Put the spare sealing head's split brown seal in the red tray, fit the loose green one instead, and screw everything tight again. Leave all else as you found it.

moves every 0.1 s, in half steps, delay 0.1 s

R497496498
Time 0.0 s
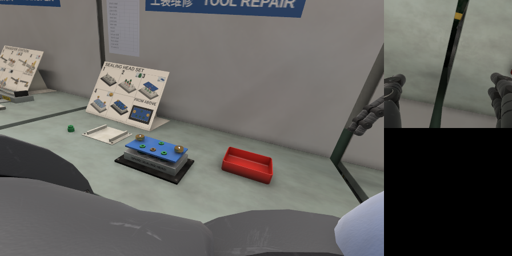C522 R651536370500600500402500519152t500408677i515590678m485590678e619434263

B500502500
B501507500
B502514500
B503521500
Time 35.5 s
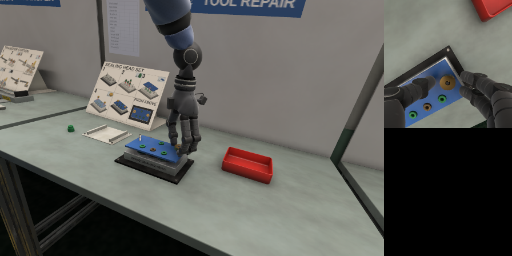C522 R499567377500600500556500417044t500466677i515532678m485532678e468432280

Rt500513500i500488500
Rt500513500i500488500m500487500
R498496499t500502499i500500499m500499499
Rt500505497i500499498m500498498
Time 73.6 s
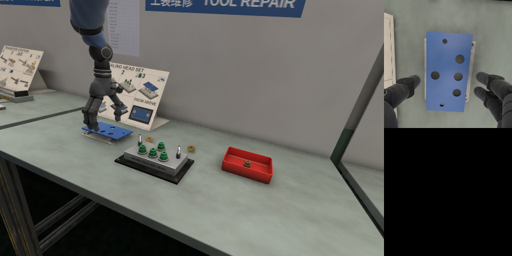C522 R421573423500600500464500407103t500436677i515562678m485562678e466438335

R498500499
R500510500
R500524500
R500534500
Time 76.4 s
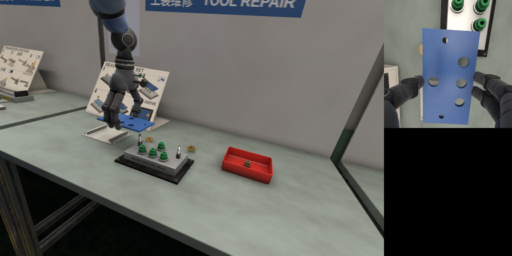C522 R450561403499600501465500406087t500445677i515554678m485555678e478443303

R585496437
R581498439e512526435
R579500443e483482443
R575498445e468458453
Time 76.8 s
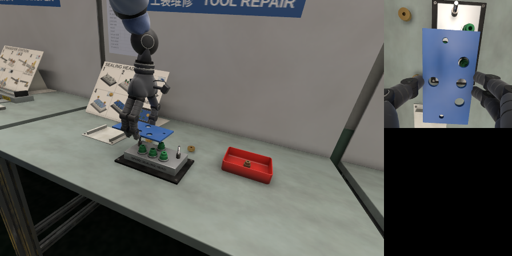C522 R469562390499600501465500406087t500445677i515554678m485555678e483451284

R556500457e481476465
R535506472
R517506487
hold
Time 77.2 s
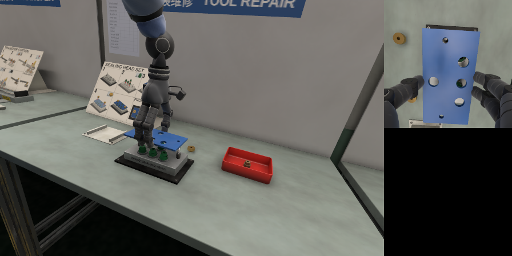C522 R480563382499600500465500407087t500445677i515554678m485555678e479446276

hold
hold
hold
R498496499
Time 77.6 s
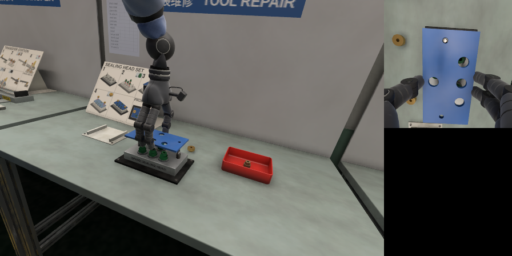C522 R480563382500600500464500407087t500445677i515554678m485555678e479446276

R498500499
R498502499
R498502499
R498502499
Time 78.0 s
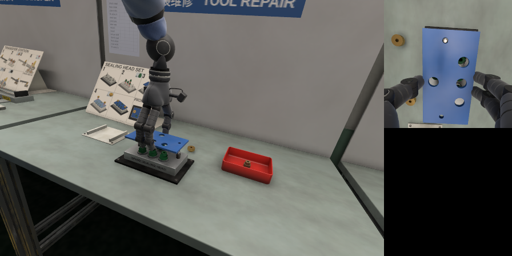C522 R480565382500600500464500407087t500445677i515554678m485555678e479447276

R497502498
R497502498
R498502499
R498500499
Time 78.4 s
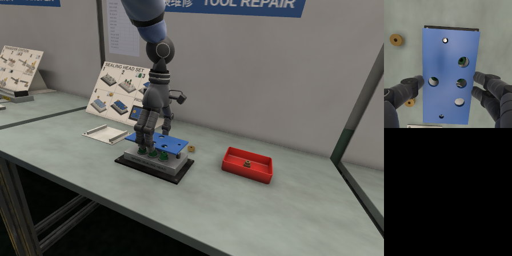C522 R480566382500600500464500407087t500445677i515554678m485555678e479448276

R497498498
R497496498
hold
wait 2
R498504499
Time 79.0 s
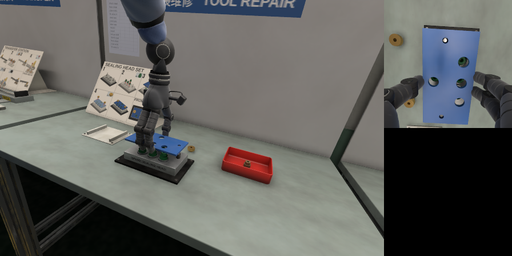C522 R480567382500600500464500407087t500445677i515554678m485555678e480448276

R498510499
R497512498
R497510498
R498508499
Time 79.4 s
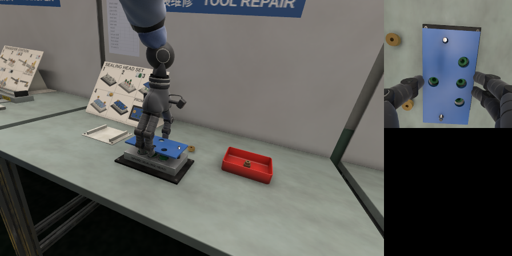C522 R480570382500600500464500407087t500445677i515554678m485555678e481449277

R498506499
R498506499
R497506498
hold
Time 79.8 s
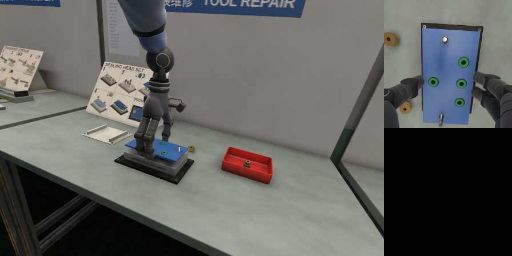C522 R481572382500600500464500407087t500445677i515554678m485555678e482451277

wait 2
R498498499t500527496i500478497m500478497
Rt500509500i500492500m500492500
Rt500499500i500501500m500501500
Rt500498500i500502500m500502500
Rt500497500i500503500m500503500
Rt500496500i500504500m500504500
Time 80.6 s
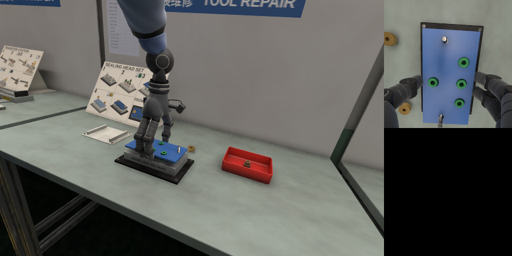C522 R480573382500600500464500407092t500442677i515557678m485557678e482451277

Rt500496500i500504500m500504500
Ri500502500m500502500
R497494498t500499500
R497484498
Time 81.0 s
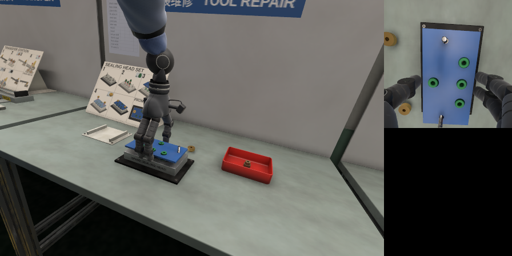C522 R480573382500600500464500407099t500438677i515560678m485560678e482451277

R498474499
R497470501
R497472498
R497482498
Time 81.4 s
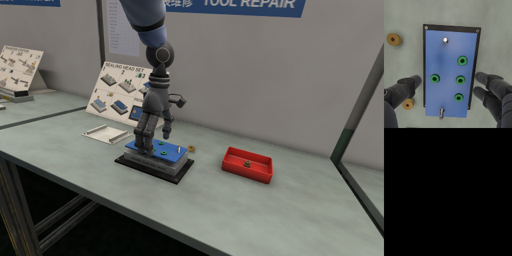C522 R480568382500600500464500407099t500439677i515560678m485560678e481449277

R498492499
hold
hold
R508480507500492500500t500505500i500496500m500496500
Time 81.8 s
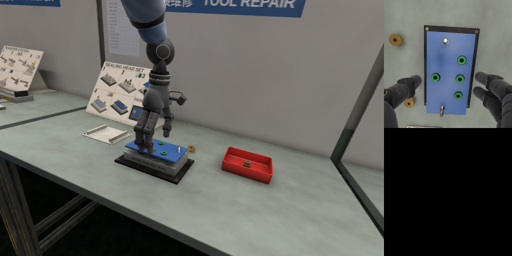C522 R481567382500600500464500407099t500439677i515560678m485560678e480448276

R523464521500484500500t500512500i500488500m500488500
R549466543500470500500
R570478561500456500500t500508500i500488500m500488500
R584492570500450500500t500507500i500488500m500488500
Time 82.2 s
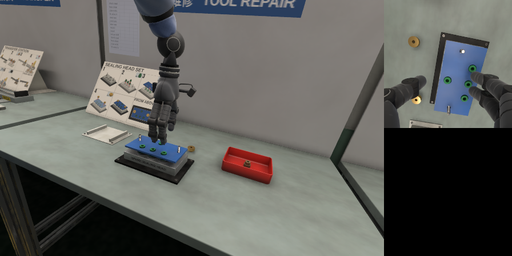C522 R489561389500600500481500402079t500449677i515550678m485550678e478444282

R584504570501450498500t500511500i500488500m500488500
R573528561503456499500t500511500i500488500m500488500
R559550550503464499500t500512500i500488500m500488500
R538556530502476497500t500512500i500489500m500489500
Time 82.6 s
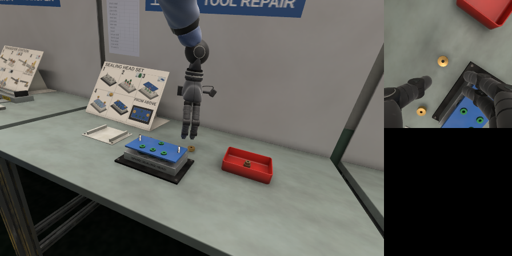C522 R506566404498600499517499401055t500460677i515537678m485537678e476441301

R516548512t500506500i500495500m500494500
R502526501504498498500t500505500i500496500m500496500
Rt500503499i500497499m500497499
R497498498t500510497i500492498m500492498
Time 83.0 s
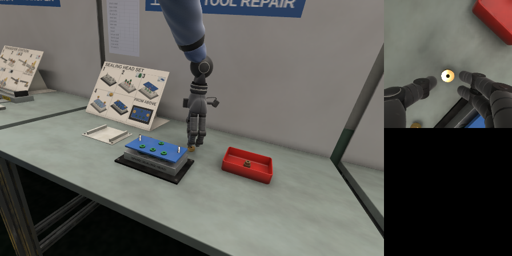C522 R510575407499600500524500403038t500468677i515529678m485529678e478445308

Rt500503499i500498499m500498499
Rt500500501i500501501m500501501
R497508501m500503501
R496520502i500502501
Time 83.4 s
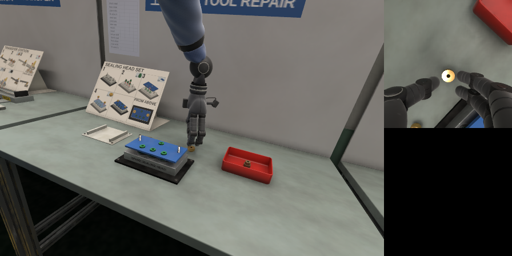C522 R510575407500600500524500403031t500472676i515526678m485526678e479445308

R499532502
R498536499
R498522499
hold
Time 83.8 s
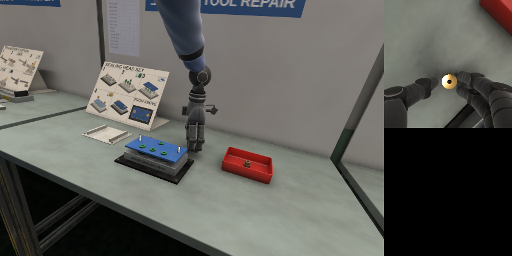C522 R510583407500600500524500403034t500471677i515527678m485527678e481449310

hold
hold
hold
Rt500509500i500491500m500492500
R498496496t500512500i500488500m500488500
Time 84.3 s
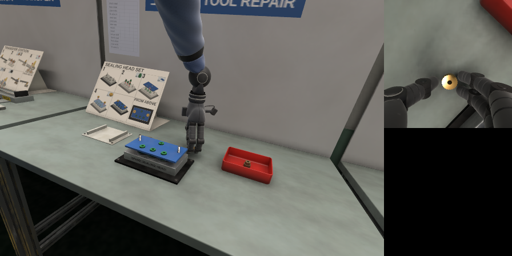C522 R510583408500600500524500403034t500471677i515527678m485527678e481449309

Rt500512500i500488500m500488500
R497496498t500502499i500498499m500499499
Rt500506496i500495497m500498498
Rt500511494i500492495m500495496
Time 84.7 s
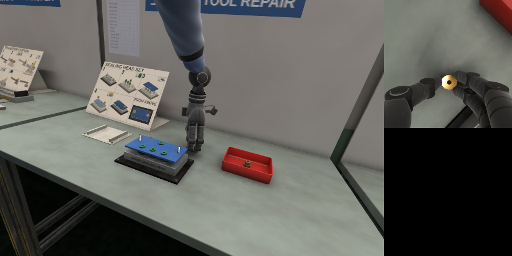C522 R510583407500600500524500403020t500478678i515521680m485520679e481449309

R497492498t500512495i500491496m500493497
R497484498t500513495i500489496m500491497
R498464496500498500500i500488497
R497436493500496500500i500488496
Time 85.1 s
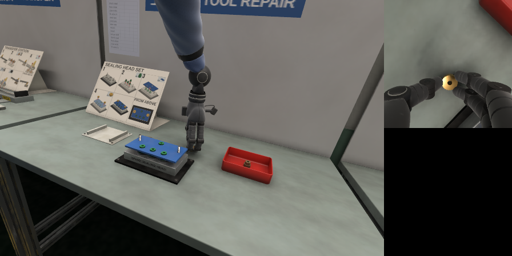C522 R510582407500600500524500403019t500479676i515521678m485520677e481448309

R491414483500490500500
R483408466500480500500
R475422445500468500500t500513495i500488496
R467446424498456499500
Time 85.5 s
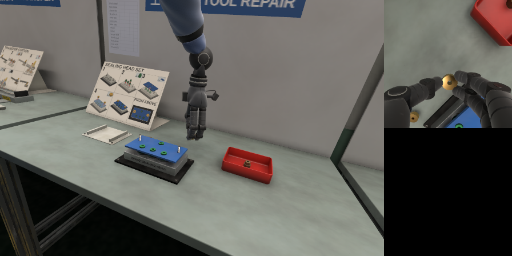C522 R508566403500600501533501405018t500479676i515521678m485519677e475440302

R463474410498450499500
R463490407497446501500
R469502420497454501500
R477508446497468501500
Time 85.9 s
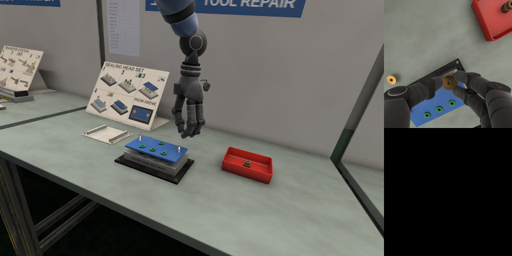C522 R501559385500600501564500423018t500479676i515521678m485519677e469432284

R484510472497482501500
R493504489
hold
hold
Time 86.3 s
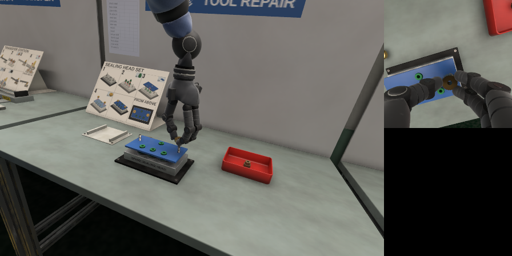C522 R498561378500600500576500435018t500479676i515521678m485519677e468431278

hold
hold
R498502499
R499506497
R498506496
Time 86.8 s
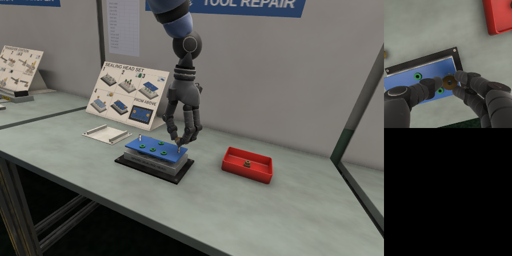C522 R498561378500600500575500434018t500479676i515521678m485519677e468431279

R497504498
R498504499
R498506499
R498510499
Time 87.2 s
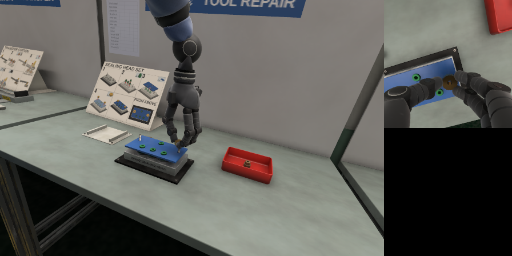C522 R498563377500600500575500434018t500479676i515521678m485519677e469432279

R497512498
R497512498
R498510499502502501500
R498504499502514501500
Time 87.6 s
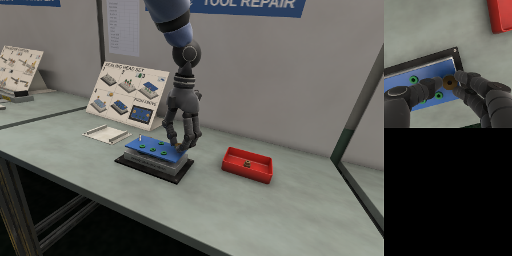C522 R498567377500600500575500434018t500479676i515521678m485519677e470434279

R498500499500526500500
R498500499500532500500
R498498499500532500500
R498500499500520500500
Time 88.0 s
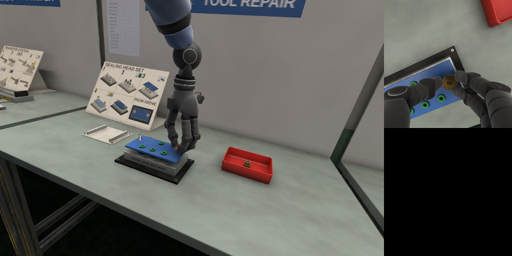C522 R498567378499600500564500423018t500479676i515521678m485519677e472436278

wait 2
Rt500510497i500491497m500494498
Rt500503499i500497499m500498499
Rt500499500i500501500m500501500
Rt500498500i500502500m500502500
Rt500497500i500503500m500503500
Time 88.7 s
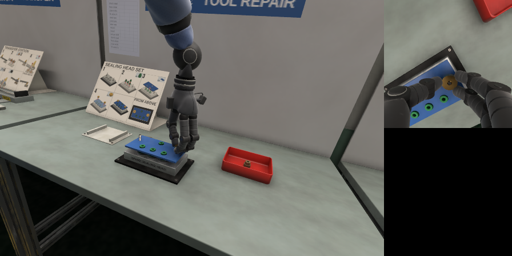C522 R498567378499600500557500418020t500478676i515522678m485520677e472437278

Rt500496500i500504500m500504500
Rt500490500i500510500m500511500
Rm500510501
Ri500506500
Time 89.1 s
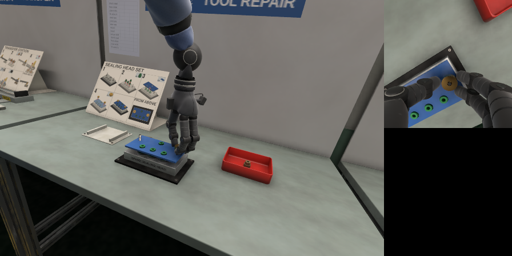C522 R499568378499600500557500418030t500473676i515526678m485525677e473437278

hold
R499496495
R502496478
R508496463
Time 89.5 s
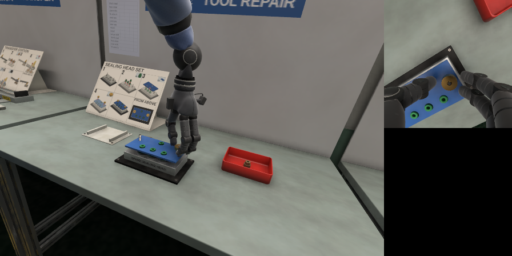C522 R499568377499600500557500418043t500467676i515532678m485532678e473437278

R525496478
R542498497t500503500
R550498495498502499500t500508499
R546500481t500513498
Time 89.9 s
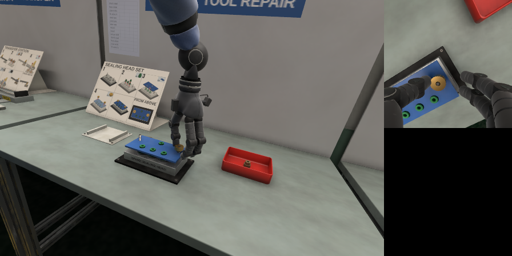C522 R504567374499600501557501418053t500457678i515532678m485532678e473438275

R525498466t500515498
R498496461t500513498
R473494467
R457496479t500499500
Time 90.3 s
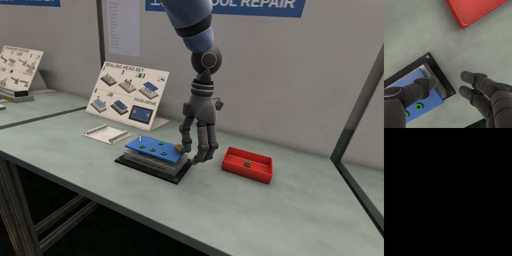C522 R510568368499600500556501417040t500470676i515532678m485532678e472438272

R450498493t500495501
R450500505t500492502
R460500520t500489502
R479498531t500488503
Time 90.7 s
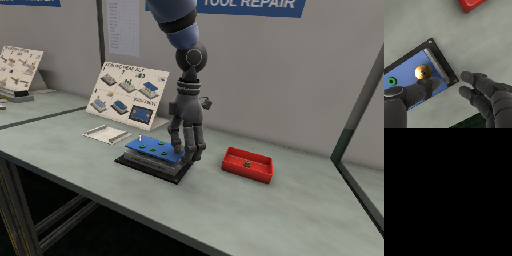C522 R501568366500600500556500417035t500475675i515532678m485532678e470437268

R506498536t500490502
R528498531t500493501
R546498516t500498500
R553498502t500503499
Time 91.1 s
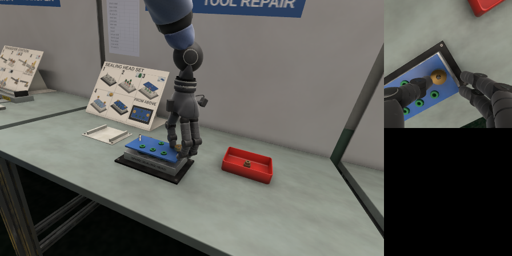C522 R500568373499600500557500418051t500459678i515532678m485532678e472437274

R547498484t500509499
R531498472t500512499
R504496463t500514498
R479496462t500513498
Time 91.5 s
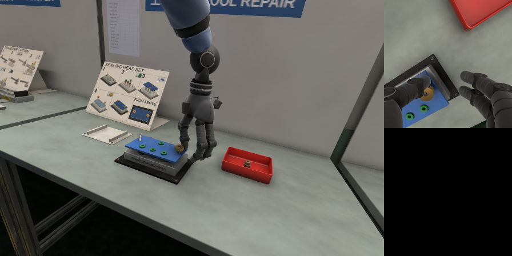C522 R510568371499600500556500417052t500458678i515532678m485532678e473438275

R457496471t500507499
R446496486
R448498506t500496501
R457500521500498500500t500494501
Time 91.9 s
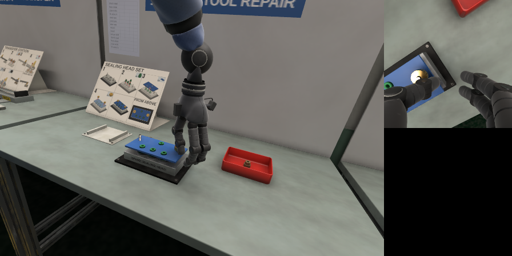C522 R503568365500600500556500417036t500474675i515532678m485532678e470437268

R480500530t500492502
R500500535t500491502
R525498532t500493502
R547498523t500496501
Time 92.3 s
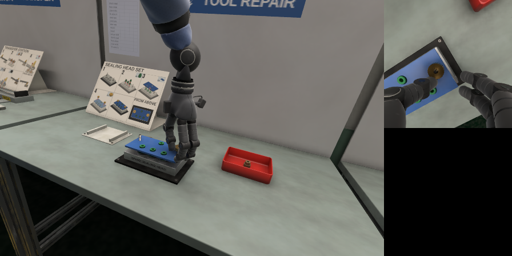C522 R498568370500600500557500418043t500467677i515532678m485532678e471437272

R555498505t500503500
R552498487t500508499
R534498471t500512498
R508496463t500514497
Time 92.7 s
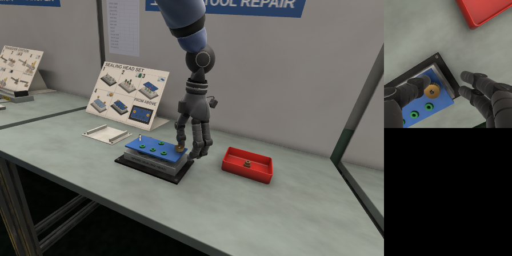C522 R508568373499600500556501417054t500456678i515532678m485532678e473438276

R482496464t500512497
R462496470t500506499
R451496484
R448498501t500497501
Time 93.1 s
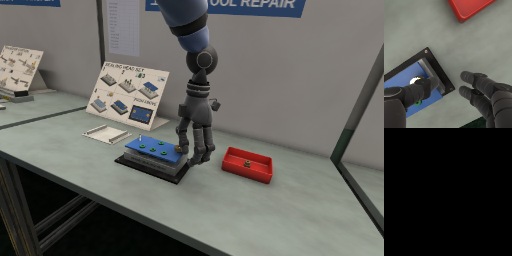C522 R507568366500600501556501417037t500473675i515532678m485532678e471438269

R455500517t500494502
R472500527t500492502
R496498533t500490502
R520498533t500491502
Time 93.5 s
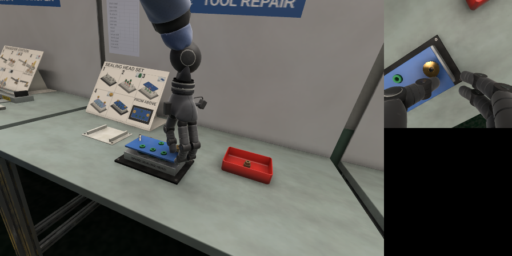C522 R498568368500600500556500417037t500472675i515532678m485532678e471437269

R543496526t500494501
R557498511t500501500
R552498492t500507499
R538498476t500512499
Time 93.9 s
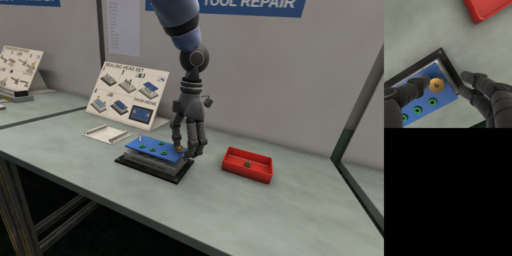C522 R505568374499600500557500418055t500455678i515532678m485532678e473438276

R515496464t500514498
R491496462t500514498
R465496469t500509498
R450496482
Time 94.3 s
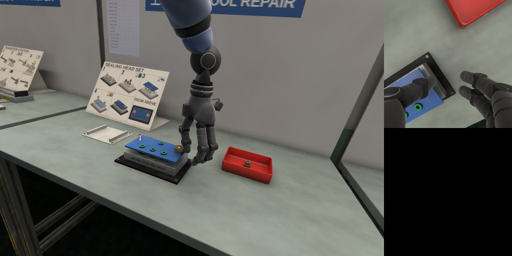C522 R510569368500600500556501417041t500468676i515532678m485532678e472438271

R447498498t500499500
R450498514t500495501
R466498529t500493502
R486498538t500491502
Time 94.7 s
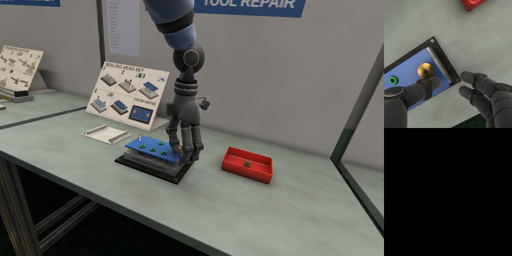C522 R499568366500600500556500417035t500475674i515532678m485532678e471437268

R514498534t500493501
R539498528t500494501
R554498512
R556498492t500504500
